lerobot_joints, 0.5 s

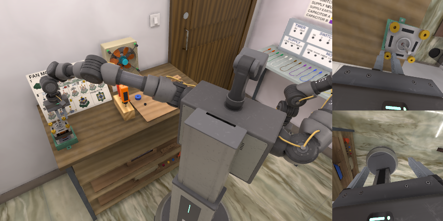R joints 127 15 -134 144 -43 -1 -156, 342 -180 914, 0 0 -100, 0 -100 0, 110. L joints 56 129 -123 51 -57 52 90, -239 783 948, -3 -9 -100, -95 32 0, 20. Torso joints 679. Base. Camera -587 -133 1762, 61 42 -67, 58 -81 2
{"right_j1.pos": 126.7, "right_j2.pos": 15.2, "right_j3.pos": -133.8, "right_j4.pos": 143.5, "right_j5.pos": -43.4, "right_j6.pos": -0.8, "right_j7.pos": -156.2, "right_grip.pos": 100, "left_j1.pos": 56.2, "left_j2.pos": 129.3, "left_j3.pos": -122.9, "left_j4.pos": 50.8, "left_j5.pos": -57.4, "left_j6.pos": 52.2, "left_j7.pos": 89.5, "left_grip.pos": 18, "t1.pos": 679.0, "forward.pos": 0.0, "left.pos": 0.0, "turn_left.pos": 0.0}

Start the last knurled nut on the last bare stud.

{"right_j1.pos": 126.8, "right_j2.pos": 15.1, "right_j3.pos": -133.7, "right_j4.pos": 143.6, "right_j5.pos": -43.4, "right_j6.pos": -0.8, "right_j7.pos": -156.0, "right_grip.pos": 100, "left_j1.pos": 48.9, "left_j2.pos": 129.6, "left_j3.pos": -131.3, "left_j4.pos": 58.6, "left_j5.pos": -32.2, "left_j6.pos": 56.9, "left_j7.pos": 43.5, "left_grip.pos": 9, "t1.pos": 678.7, "forward.pos": 0.1, "left.pos": -0.1, "turn_left.pos": 0.0}
